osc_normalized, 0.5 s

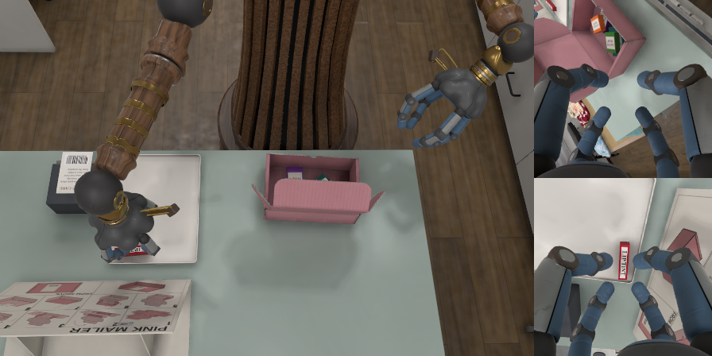R 713 -430 954, 0 1 -100, 80 -60 -1, 45, tips 0 -32 179, 32 0 179, 0 32 179, -32 0 179. L 480 230 1035, 37 -60 -71, -86 6 -50, 60, tips 0 40 179, 40 0 179, 0 -40 179, -40 0 179. Base. Camera 1035 -171 2040, -40 4 -92, 2 100 4

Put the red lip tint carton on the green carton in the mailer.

[0.033, -0.157, -0.163, 0.005, 0.008, -0.045, 0.53, 0.000, 0.000, 0.000, 0.000, 0.000, 0.000, 0.000, 0.000, 0.000, 0.000, 0.000, 0.000, -0.003, -0.004, 0.002, 0.000, 0.000, 0.000, 0.39, 0.000, 0.000, 0.000, 0.000, 0.000, 0.000, 0.000, 0.000, 0.000, 0.000, 0.000, 0.000, 0.000, 0.000, 0.000]
